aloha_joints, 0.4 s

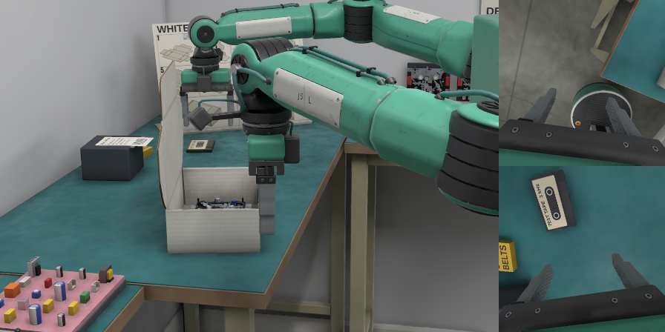R joints 105 58 -110 69 100 -87 103, 660 -545 93, -2 -1 -100, -100 8 1, 93. L joints 97 56 -86 111 97 -97 55, 536 279 142, 0 0 -100, -1 -100 0, 80. Torso joints 489. Base. Camera 549 1372 524, 1 -96 -27, -100 0 -2
[1.698, 0.979, -1.503, 1.939, 1.695, -1.700, 0.961, 0.73, 1.841, 1.013, -1.922, 1.196, 1.740, -1.525, 1.806, 0.85, 0.489, 0.000, 0.000, 0.000]

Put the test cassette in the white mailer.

[1.698, 0.980, -1.503, 1.939, 1.695, -1.700, 0.961, 0.73, 1.747, 0.925, -1.887, 0.771, 1.758, -1.537, 1.493, 0.89, 0.488, 0.000, 0.000, 0.000]
